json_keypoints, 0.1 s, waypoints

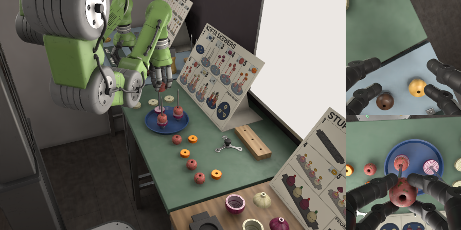R 381 126 195, 0 -1 -100, 9 100 -1, 10, tips 19 -13 145, 18 12 146, -18 12 145, -18 -13 146. L 359 458 129, 0 0 -100, -82 57 0, 55, tips 18 36 146, 18 -36 147, -18 -36 147, -18 36 146. Base. Camera 11 -794 795, 33 73 -59, 91 -42 -1
{"right": {"points": [381.2, 127.4, 315.3, 379.7, 111.5, 195.4, 382.2, 141.1, 195.2], "thumb": [19.0, -13.3, 145.5], "index": [18.4, 12.4, 145.6], "middle": [-18.4, 12.1, 145.3], "ring": [-18.4, -13.0, 145.6]}, "left": {"points": [359.5, 458.6, 248.9, 328.1, 479.6, 129.0, 390.2, 436.9, 128.9], "thumb": [18.4, 35.8, 146.4], "index": [18.4, -35.5, 146.7], "middle": [-18.4, -35.7, 146.8], "ring": [-18.4, 35.7, 146.4]}, "base": [0.0, 0.0, 0.000]}

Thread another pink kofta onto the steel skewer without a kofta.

{"right": {"points": [395.8, 175.0, 313.8, 394.7, 165.0, 193.8, 396.4, 185.0, 193.8], "thumb": [18.1, -7.2, 143.2], "index": [18.4, 2.4, 141.6], "middle": [-18.4, 2.2, 141.5], "ring": [-18.4, -2.6, 141.5]}, "left": {"points": [358.0, 458.1, 249.1, 327.9, 479.9, 129.1, 389.4, 438.0, 129.2], "thumb": [18.4, 34.7, 146.6], "index": [18.4, -35.6, 146.6], "middle": [-18.4, -35.8, 146.7], "ring": [-18.4, 36.2, 147.1]}, "base": [-0.1, -0.1, 0.000]}
